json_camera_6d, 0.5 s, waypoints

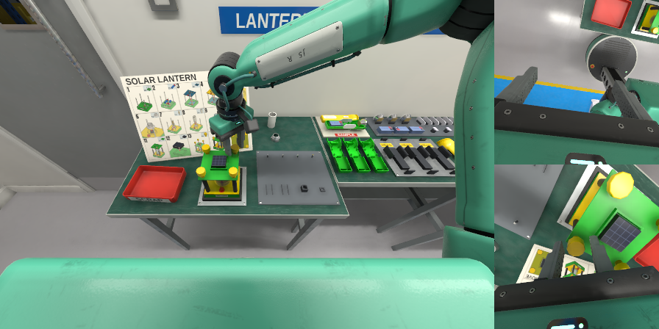R -38 -52 501, 0 61 79, -75 52 -41, 38. L -465 -173 68, 0 62 79, 100 0 0, 110. Base. Head 0 52. Camera 513, 0 -62 -79
{"right": {"position": [-0.038, -0.052, 0.501], "rotation": [0.666, 0.590, -0.456, -0.746, 0.524, -0.412], "gripper": 0.038}, "left": {"position": [-0.465, -0.173, 0.068], "rotation": [0.001, -0.788, 0.616, 1.000, 0.001, -0.001], "gripper": 0.110}, "base": [0.000, 0.000, 0.000], "head": [0.001, 0.906]}

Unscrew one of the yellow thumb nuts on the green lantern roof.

{"right": {"position": [-0.038, -0.052, 0.501], "rotation": [-0.458, 0.702, -0.545, -0.889, -0.363, 0.279], "gripper": 0.038}, "left": {"position": [-0.465, -0.174, 0.068], "rotation": [0.001, -0.788, 0.616, 1.000, 0.001, 0.000], "gripper": 0.110}, "base": [0.000, 0.000, 0.001], "head": [0.002, 0.905]}
